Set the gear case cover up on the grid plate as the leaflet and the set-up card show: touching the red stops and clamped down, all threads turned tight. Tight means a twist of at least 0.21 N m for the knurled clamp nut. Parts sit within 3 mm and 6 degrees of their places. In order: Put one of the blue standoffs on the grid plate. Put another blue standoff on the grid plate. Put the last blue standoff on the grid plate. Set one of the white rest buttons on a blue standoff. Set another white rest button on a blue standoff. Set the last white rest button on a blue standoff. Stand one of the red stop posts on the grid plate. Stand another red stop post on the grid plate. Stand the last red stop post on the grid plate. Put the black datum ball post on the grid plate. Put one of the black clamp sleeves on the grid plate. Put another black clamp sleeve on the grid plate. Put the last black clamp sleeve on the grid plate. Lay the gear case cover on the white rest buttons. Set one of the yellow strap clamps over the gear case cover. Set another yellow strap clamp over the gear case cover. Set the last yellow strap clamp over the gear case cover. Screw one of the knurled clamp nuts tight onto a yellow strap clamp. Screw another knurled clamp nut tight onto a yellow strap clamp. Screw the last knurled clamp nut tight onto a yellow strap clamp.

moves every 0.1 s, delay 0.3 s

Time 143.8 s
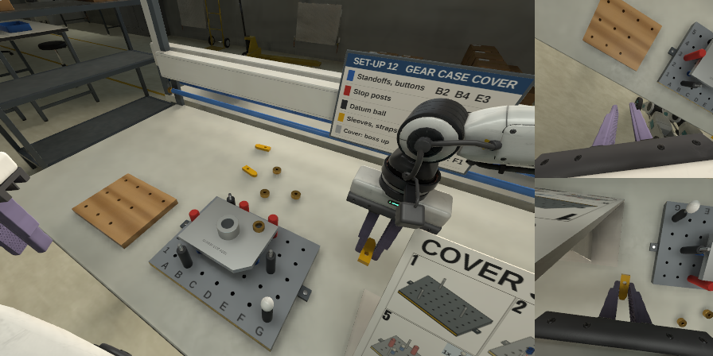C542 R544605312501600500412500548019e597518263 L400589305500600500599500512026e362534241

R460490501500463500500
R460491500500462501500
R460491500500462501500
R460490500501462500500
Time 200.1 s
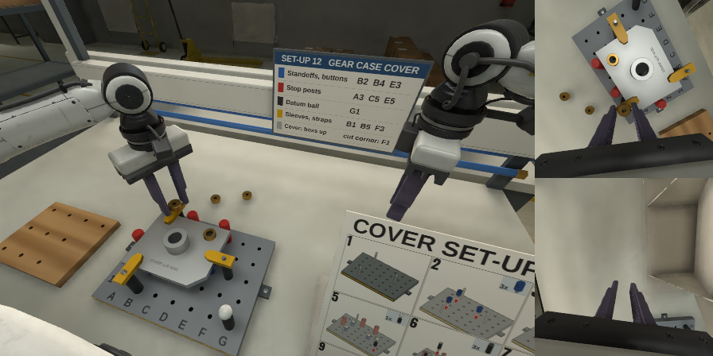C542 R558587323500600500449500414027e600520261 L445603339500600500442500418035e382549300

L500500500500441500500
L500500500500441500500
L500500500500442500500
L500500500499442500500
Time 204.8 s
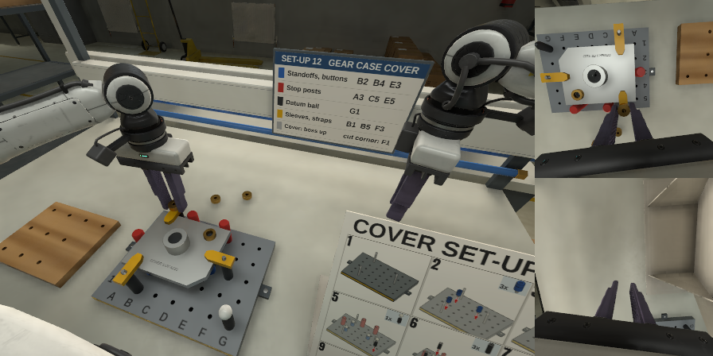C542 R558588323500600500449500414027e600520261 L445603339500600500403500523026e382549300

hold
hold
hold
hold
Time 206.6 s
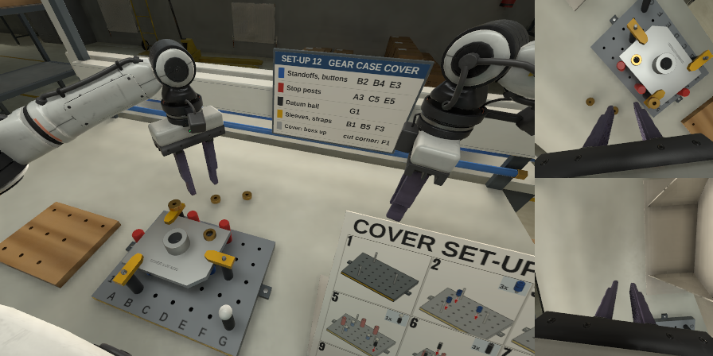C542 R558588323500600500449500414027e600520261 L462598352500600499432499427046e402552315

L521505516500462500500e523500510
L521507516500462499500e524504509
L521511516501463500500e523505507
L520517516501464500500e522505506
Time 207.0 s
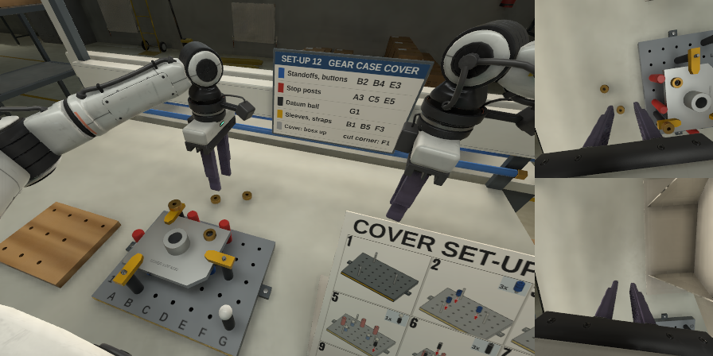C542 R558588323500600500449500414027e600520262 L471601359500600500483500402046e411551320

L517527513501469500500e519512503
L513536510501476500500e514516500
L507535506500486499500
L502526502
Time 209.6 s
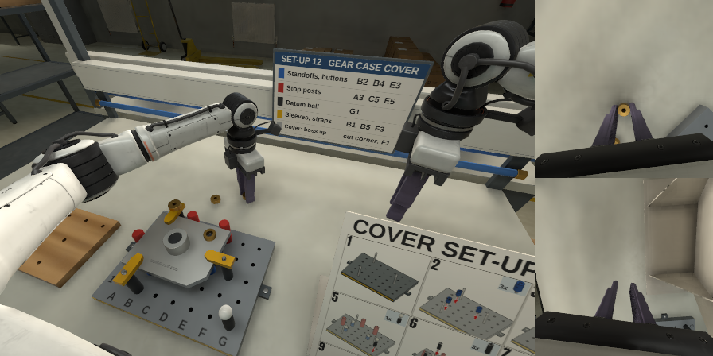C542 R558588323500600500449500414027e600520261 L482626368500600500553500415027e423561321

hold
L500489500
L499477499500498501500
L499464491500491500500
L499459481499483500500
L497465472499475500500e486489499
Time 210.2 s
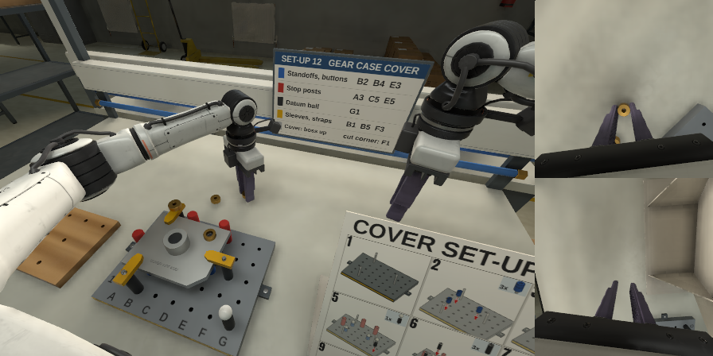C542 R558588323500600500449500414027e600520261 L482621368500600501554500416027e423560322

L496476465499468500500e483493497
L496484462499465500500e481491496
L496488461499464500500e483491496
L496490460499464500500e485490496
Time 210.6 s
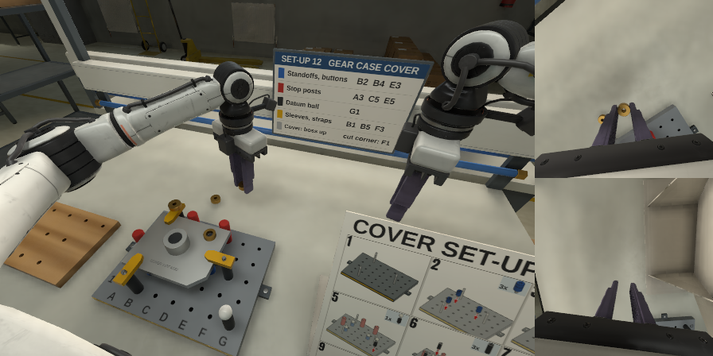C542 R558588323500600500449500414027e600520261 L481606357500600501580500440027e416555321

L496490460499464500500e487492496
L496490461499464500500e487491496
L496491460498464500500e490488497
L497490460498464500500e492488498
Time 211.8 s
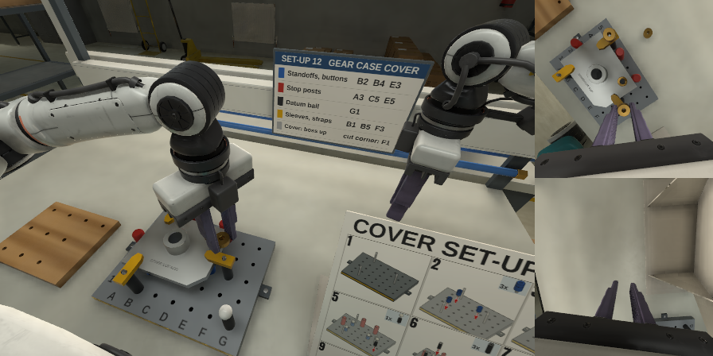C542 R558588323500600500449500414027e600520262 L477595310500600501567500574027e404544318

hold
hold
hold
hold
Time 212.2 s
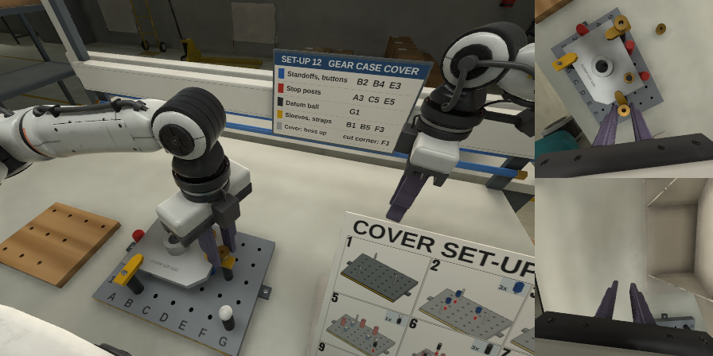C542 R558588323500600500449500414027e600521262 L477601308500600500562500579027e403546317

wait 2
L501501500
L501502500
L501503500
L501503500
L500504500
L500504500
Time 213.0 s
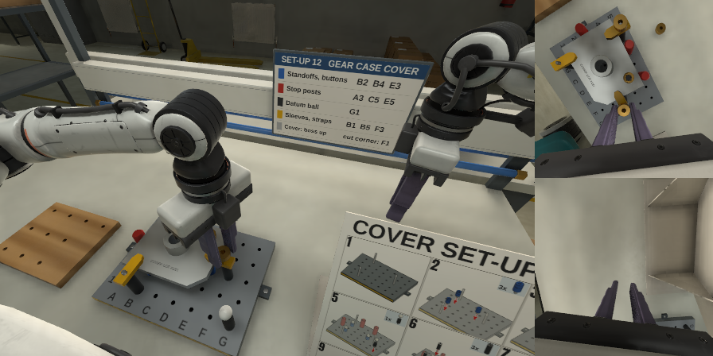C542 R558588323500600500449500414027e600521261 L477601308500600500562500579027e404546317

hold
hold
L500501500500523499500
L500501500500547499500
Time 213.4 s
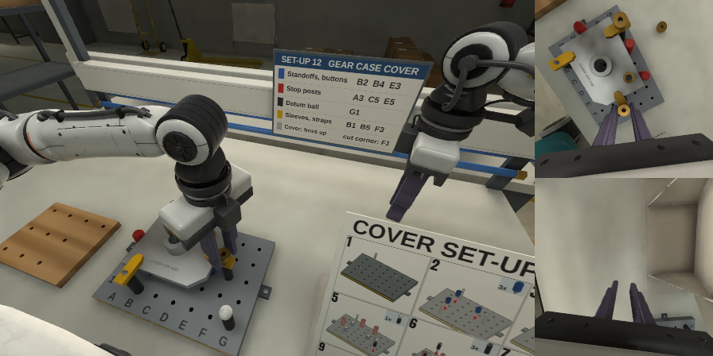C542 R558588323500600500449500414027e600521262 L477603308500600500562500579027e404547317

L500501500500556500500
L500501500501557500500
L501501500500557500500
L501501500500557500500
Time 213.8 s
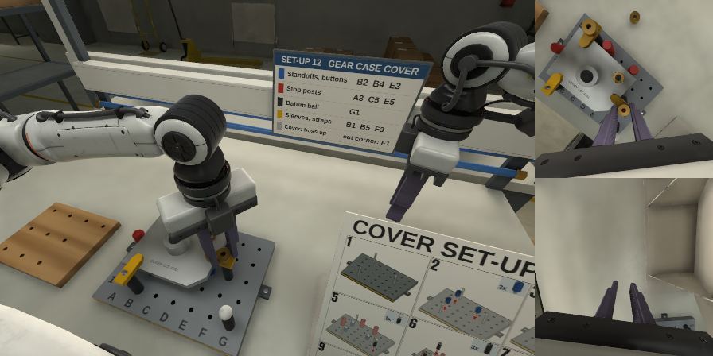C542 R558588323500600500449500414027e600521262 L477603308500600500594500534027e403547317

L501501500500557500500e500498501
L501501500500557500500
L501501500500557500500
L501501500500557500500
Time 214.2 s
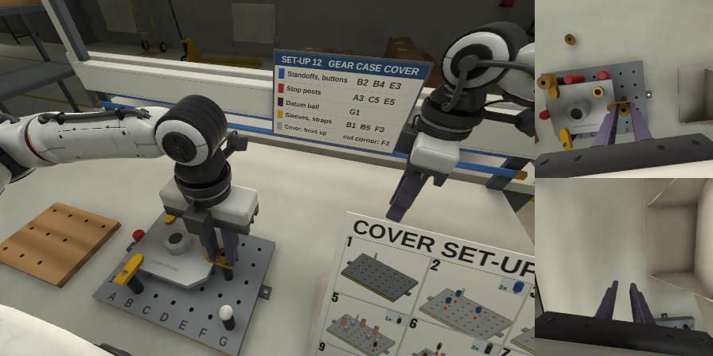C542 R558587323500600500449500414027e600520262 L477602308500600500587500451027e404546317

L501501500500557500500
L501501500500557500500e500498500
L501500500500557499500
L501500500500557499500
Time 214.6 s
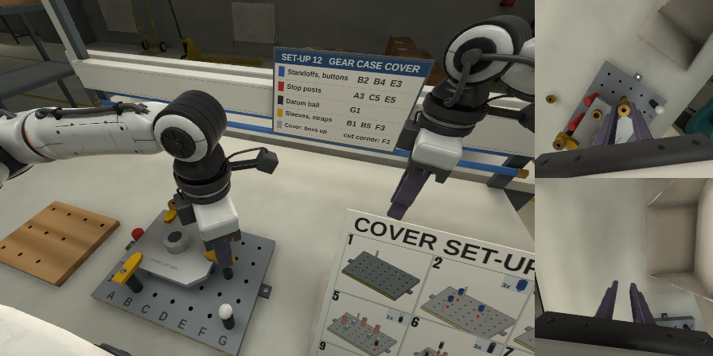C542 R558587323500600500449500414027e600520261 L477601308500600500530500405027e404546317

L501500500500557500500
L501500500500557500500
L501500499500557500500
L501500499500556500500e499499500
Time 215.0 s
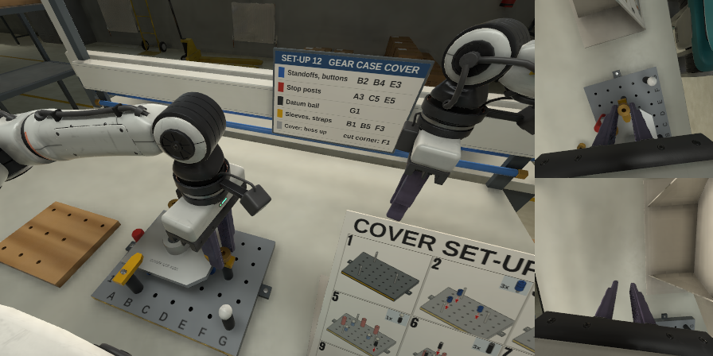C542 R558587323500600500449500414027e600520261 L477602308500600500447500415027e403547317

L501500499500556500500
L501500499500557500500
L501500499500557500500
L501500499500556500500
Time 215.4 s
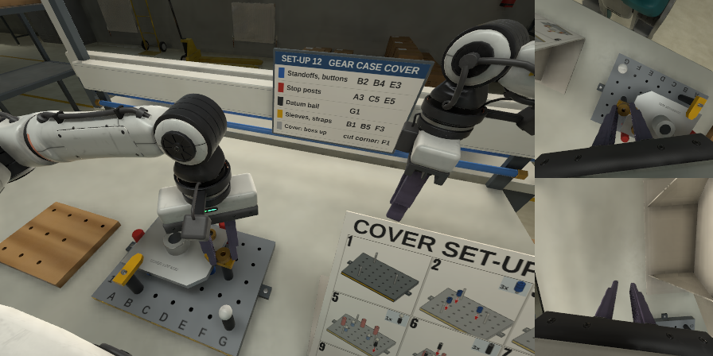C542 R558588323500600500449500414027e600520261 L477603308500600500400500495027e404548317

L501500499500556500500e498499500
L500500499500557500500
L500500499500557500500
L500500500500553500510
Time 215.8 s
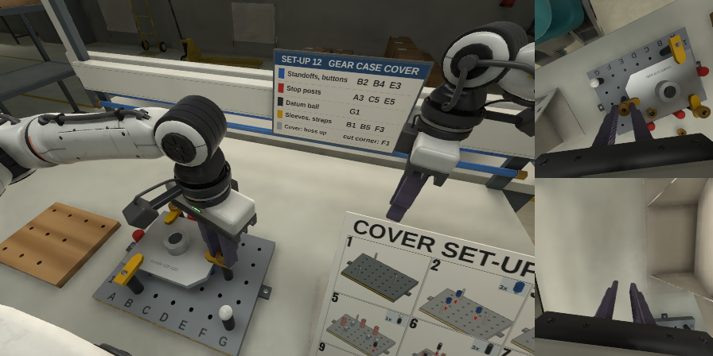C542 R558588323500600500449500414027e600520261 L477603308500600500431500572027e403548317

L500500500500533500508
hold
hold
L500500500500500500500
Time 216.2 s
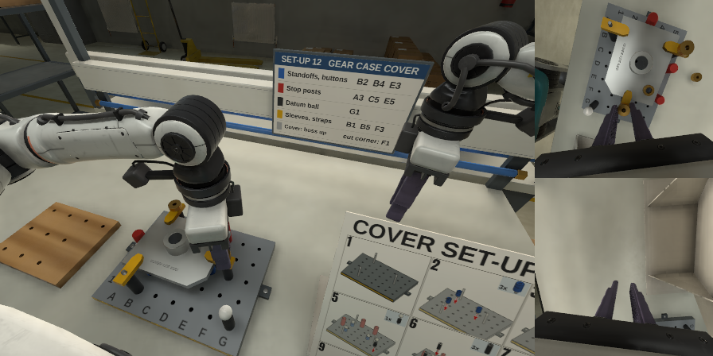C542 R558588323500600500449500414027e600520261 L477603308500600500492500600027e403548317

hold
L500500500500496500500
L500500500500475500500
L500500500500453500500e500497500
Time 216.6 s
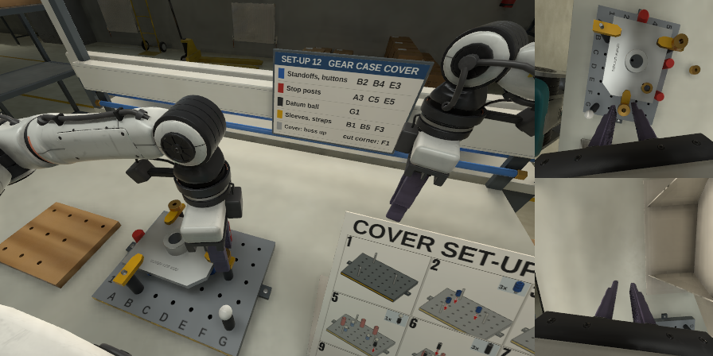C542 R558588323500600500449500414027e600520261 L477603308500600500496500600035e403548317

L500500500500443500500
L500500500500441500500
L500500500500441500500
L500500500500441500500e500497501
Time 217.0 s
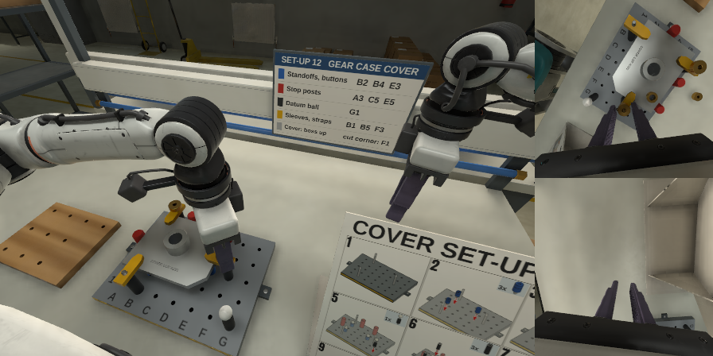C542 R558588323500600500449500414027e600521262 L477603308500600500441500581035e403548317

L500500500500441500500
L500500500500441500500
L500500500500441500500
L500500500500441500500
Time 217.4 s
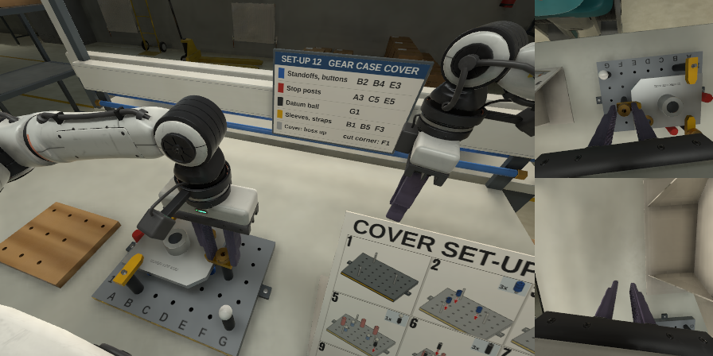C542 R558587323500600500449500414027e600520261 L477602308500600500400500504035e403546317

L500500500500441500500
L500500500500441500500
L500500500500441500500e498498500
L500500500500441500500
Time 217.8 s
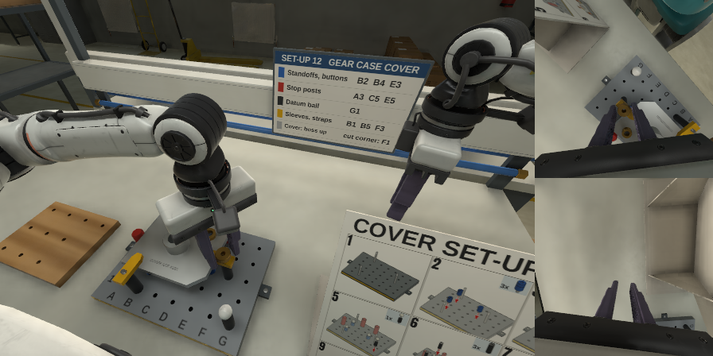C542 R558587323500600500449500414027e600520261 L477602308500600500434500425035e403547317

L500500500500441500500
L500500500499442500500
L500500500500442500500e498498500
L500500500500441500500
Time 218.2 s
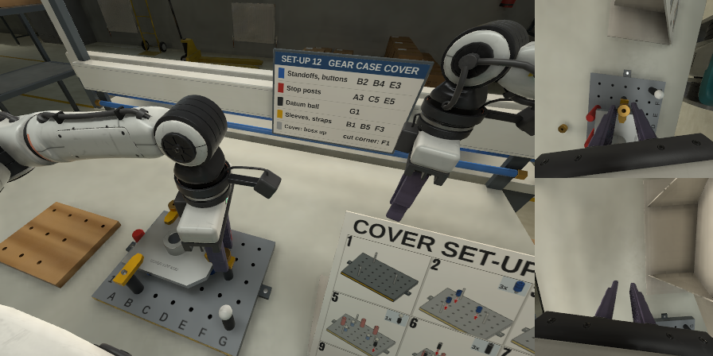C542 R558588323500600500449500414027e600520262 L477603308500600501507501400035e403547317

L501500500500441500500
L500500500500441500500
L500500500500441499500
L500500500500441499500e497497499
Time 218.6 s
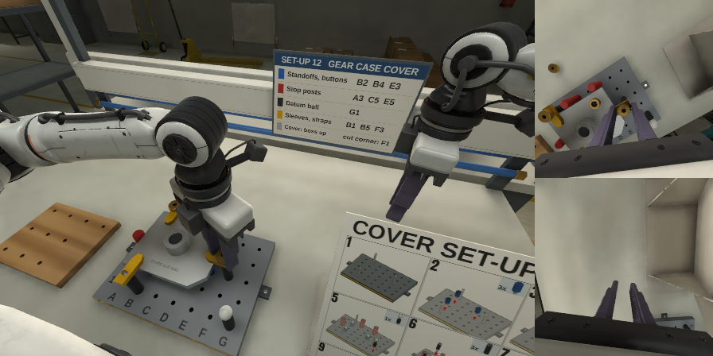C542 R558588323500600500449500414027e600521262 L477603308500600500582500443035e403547317

L500500500500441500500
L500500500500441500500
L500500500499441500500
L500500500500445500465
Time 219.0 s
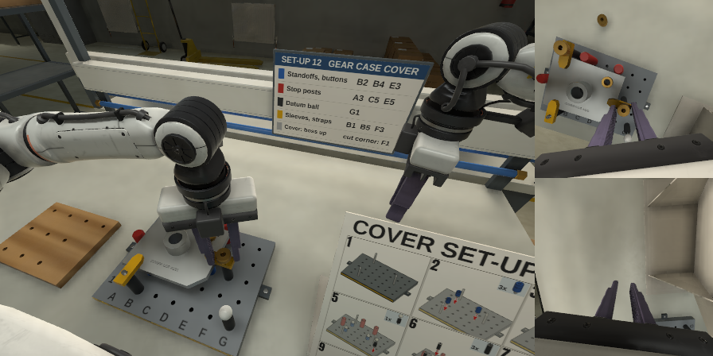C542 R558588323500600500449500414027e600521262 L477603308500600501592500539035e403547317

L500500500500466500500
hold
hold
hold
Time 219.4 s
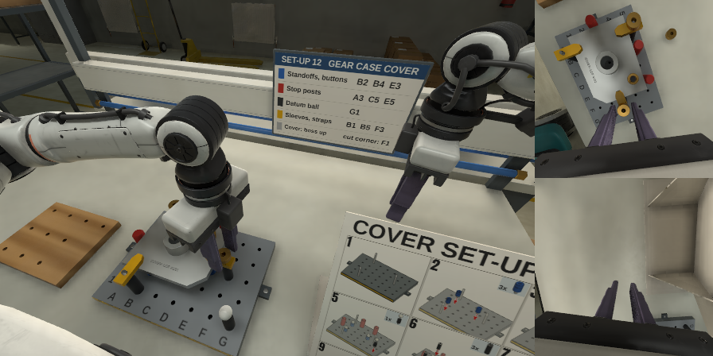C542 R558588323500600500449500414027e600521261 L477603308500600500542500591035e404547317

L500500500500500500500
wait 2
L500500500500525500500e498498500
L500500500500550500500
L500500500500558500500
L500500500500558500500
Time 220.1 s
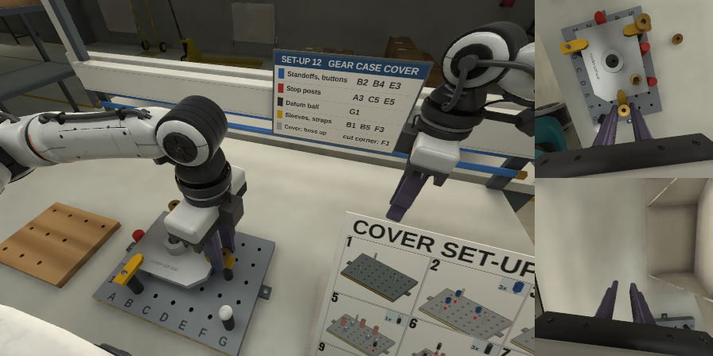C542 R558588323500600500449500414027e600520261 L477603308500600500545500589026e403547317

L500500500500559500500
L501500500500559500500e500498501
L501500500500559500500
L501500500500559500500
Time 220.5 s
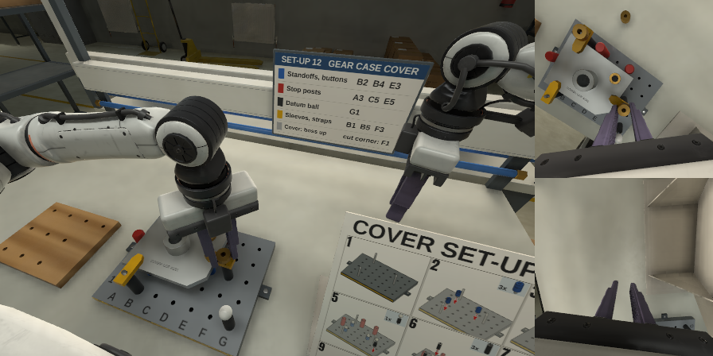C542 R558588323500600500449500414027e600521262 L477603308500600500594500533026e403548317

L501500500500559500500
L501500500500559500500e500498500
L501500500500559500500
L501500500500559500500
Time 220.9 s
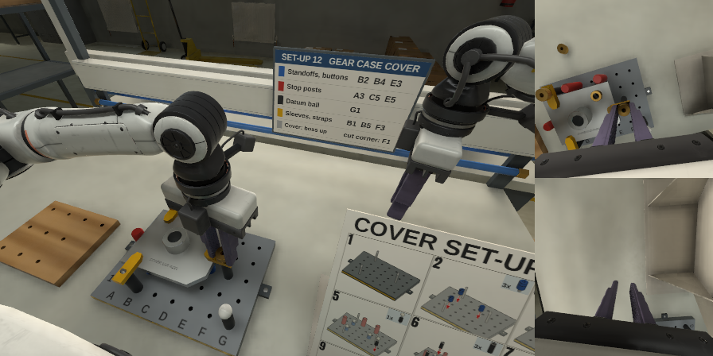C542 R558587323500600500449500414027e600520261 L477602308500600500578500438026e404546317

L501500500500559500500
L501500500500559500500
L501500500500559500500
L501500500500559500500e500498500
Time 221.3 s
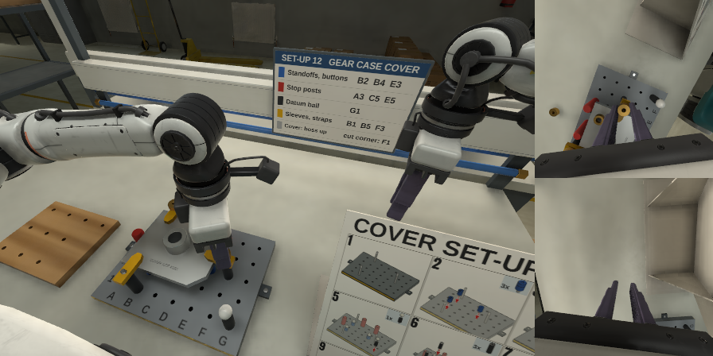C542 R558587323500600500449500414027e600520261 L477602308500600500511500401026e403546317

L501500499500559500500
L501500499500559500500
L501500499500559500500
L501500499500559500500
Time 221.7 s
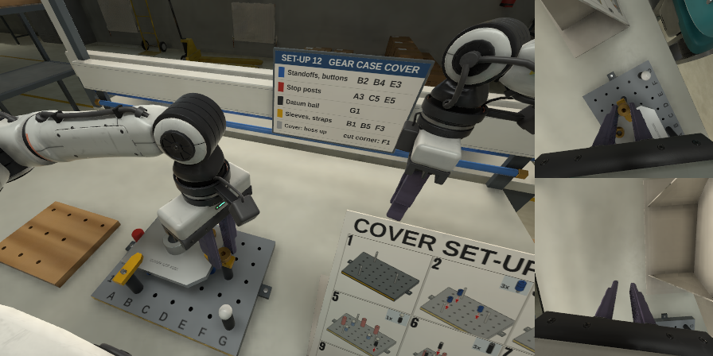C542 R558587323500600500449500414027e600520261 L477603308500600500422500437026e403547317

L501500499500559500500e502498501
L501500499500559500500
L501500499500559500500
L500500499500559500500
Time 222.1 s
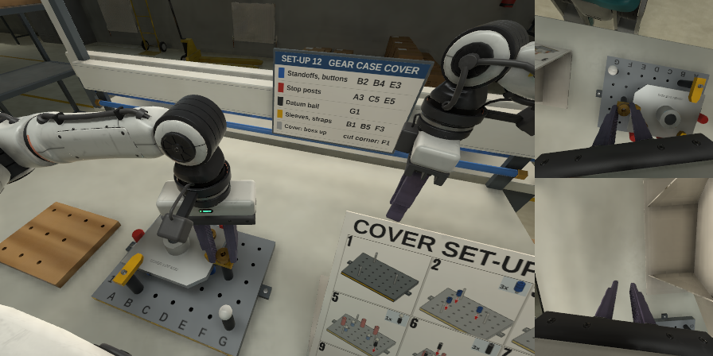C542 R558588323500600500449500414027e600520261 L477603308500600500401500510026e403548317

L500500499500559500500e501499500
L500500500500555500510
L500500500500534500508
L500500500500512500500
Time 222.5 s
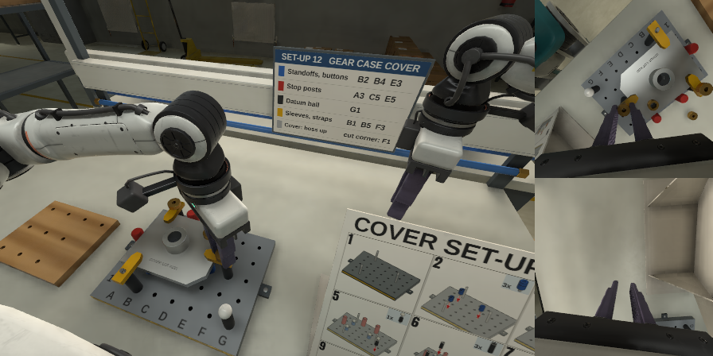C542 R558586323500600500449500414027e600520261 L477602308500600500456500590026e403546317

hold
L500500500500496500500
L500500500500475500500
L500500500500453500500
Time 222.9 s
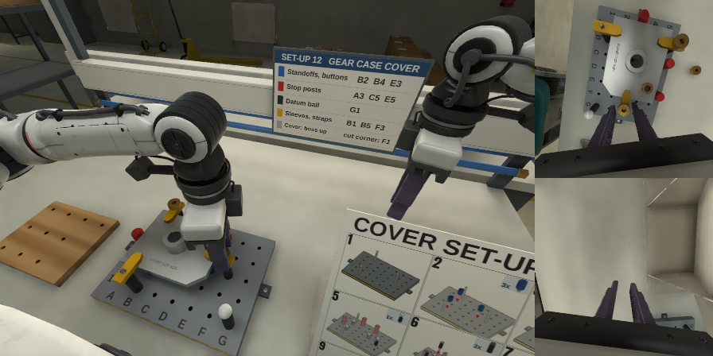C542 R558587323500600500449500414027e600520261 L477602308500600500496500600035e403547317

L500500500500443500500
L500500500500441500500e501497500
L500500500500441500500
L500500500500441500500
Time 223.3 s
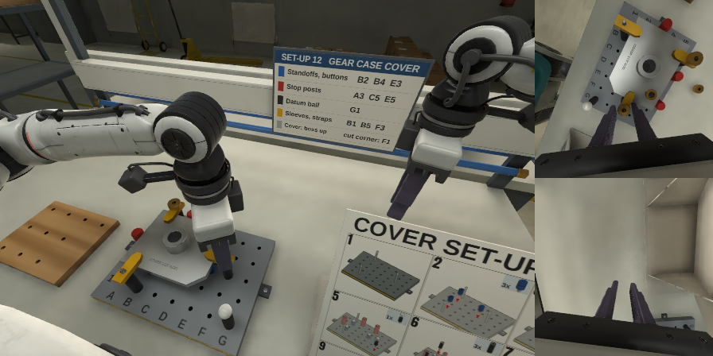C542 R558587323500600500449500414027e600520261 L477602308500600500451500587035e403547317

L500500500500441500500
L500500500500441500500
L500500500500441500500
L500500500500441500500e501497500
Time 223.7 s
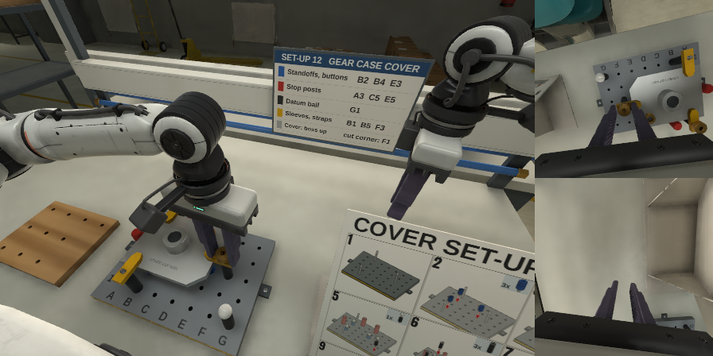C542 R558587323500600500449500414027e600520261 L477602308500600500404500527035e403546317

L500500500500441500500
L500500500500441500500
L500500500499441500500
L500500500499441500500
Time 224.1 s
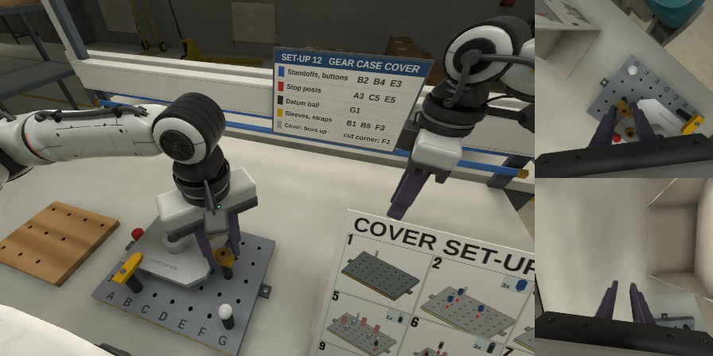C542 R558587323500600500449500414027e600520261 L477602308500600500426501433035e403547317

L500500500500441500500e499498500
L500500500500441500500
L500500500500441500500
L500500500499441500500
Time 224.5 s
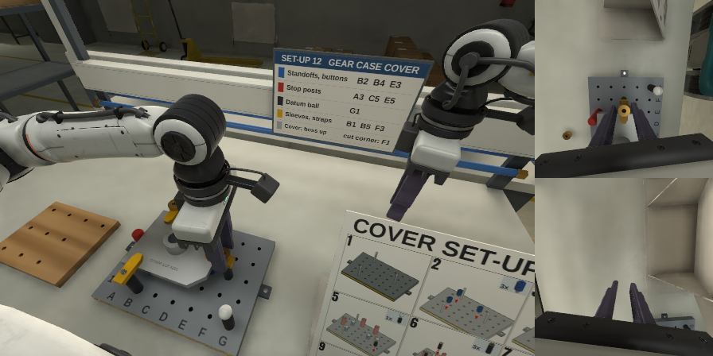C542 R558587323500600500449500414027e600520261 L477602308500600500495500400035e403547317

L500500500499442500500e499499500
L500500500500442500500
L500500500500441500500
L500500499500441500500
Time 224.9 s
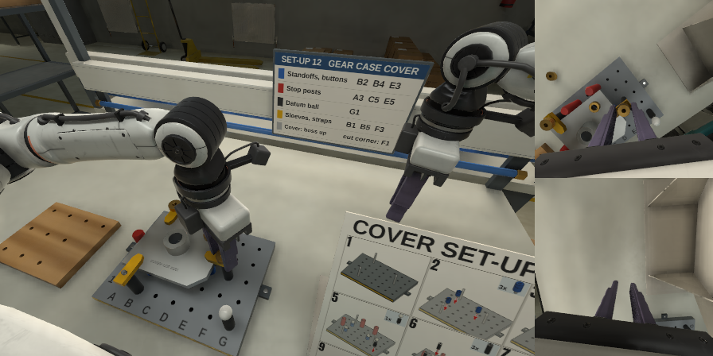C542 R558588323500600500449500414027e600521261 L477603308500600500582500443035e403547317

L500500500500441500500e499499500
L500500500500441500500
L500500500500441500500
L500500500500445499465e498498499
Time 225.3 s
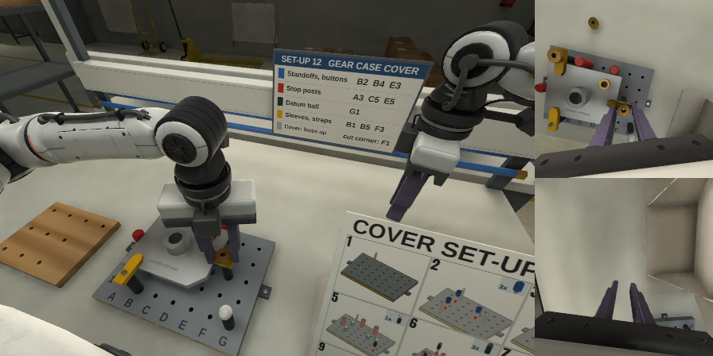C542 R558588323500600500449500414027e600520261 L477603308500600500596500528035e403547317

L500500500500466499500
L500500500500488500500
hold
hold
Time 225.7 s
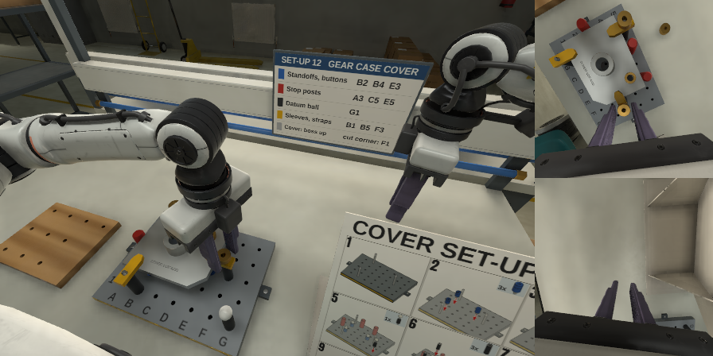C542 R558588323500600500449500414027e600521261 L477603308500600500550500586035e403547317

hold
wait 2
L500500500500525500500
L500500500500550500500
L500500500500558500500
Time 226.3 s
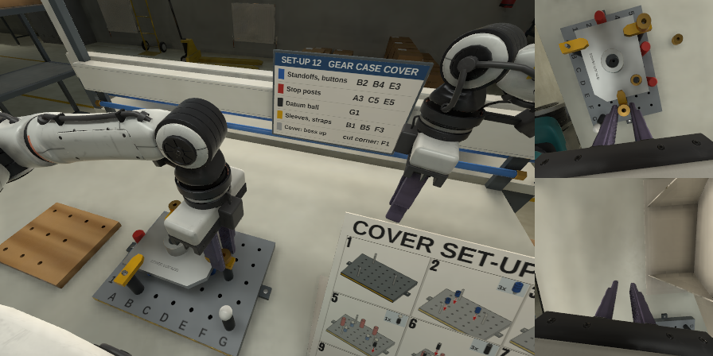C542 R558588323500600500449500414027e600521262 L477603308500600500541500591027e403547317

L500500500500559500500
L500500500500559500500
L501500500500559500500e501498501
L501500500500559500500
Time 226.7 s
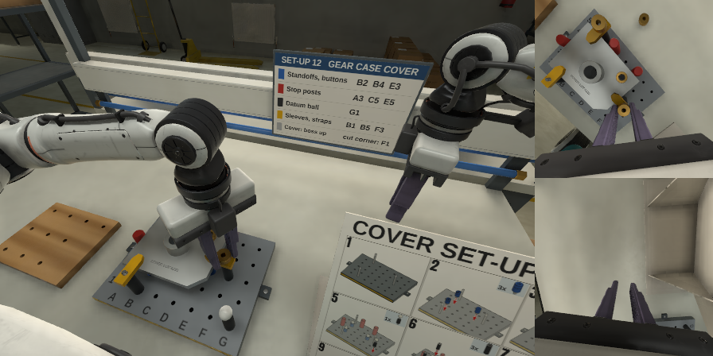C542 R558588323500600500449500414027e600521262 L477603308500600500585500553026e403548317

L501500500500559500500
L501500500500559500500
L501500500500559500500
L501500500500559500500e501498501
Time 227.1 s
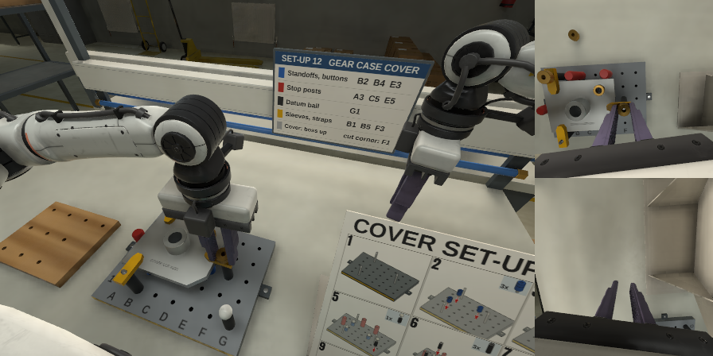C542 R558587323500600500449500414027e600520261 L477602308500600500590500457026e403547317

L501500500500559500500
L501500500500559500500
L501500500500559500500
L501500500500559500500e499499500
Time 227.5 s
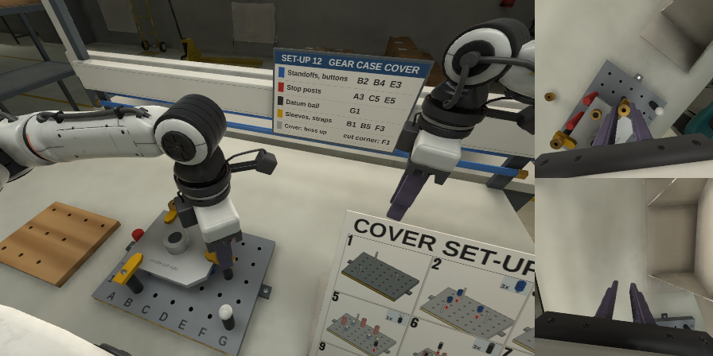C542 R558587323500600500449500414027e600520261 L477602308500600500523500403026e403546317

L501500500500559500500
L501500500500559500500
L501500499500559499500
L501500499500560499500
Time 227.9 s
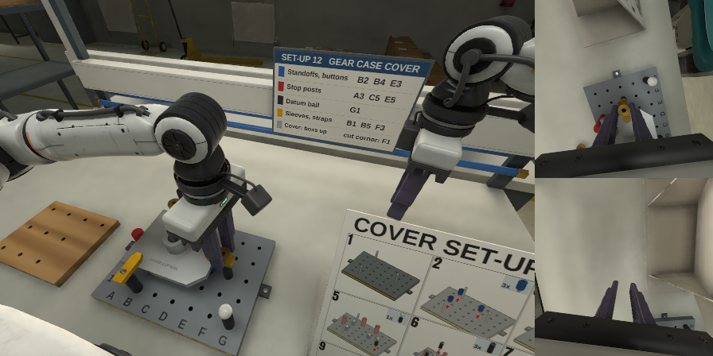C542 R558588323500600500449500414027e600520261 L477603308500600500438500421026e403547317

L501500499500560500500e501498501
L501500499500559500500
L501500499500559500500
L501500499500559500500
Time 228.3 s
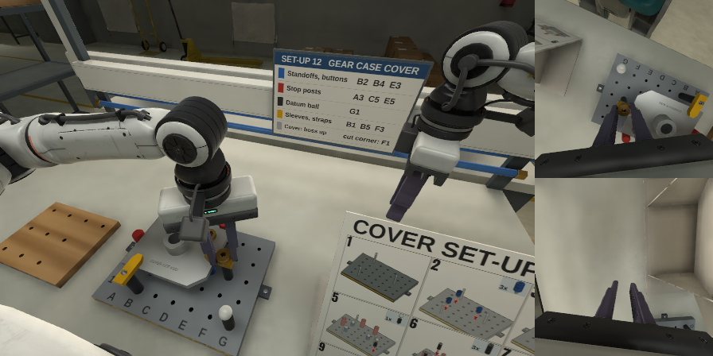C542 R558588323500600500449500414027e600521261 L477603308500600500400500500026e404547317

L500500499500559500500
L500500499500559500500e499499499
L500500500500555500510
L500500500500534500508
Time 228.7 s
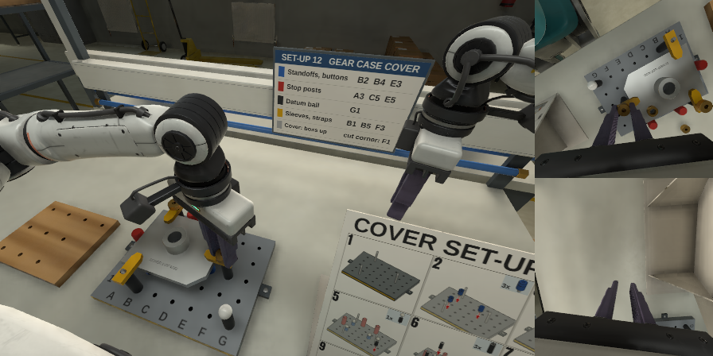C542 R558587323500600500449500414027e600520261 L477602308500600500437500578026e404547317

L500500500500512500500
hold
hold
hold
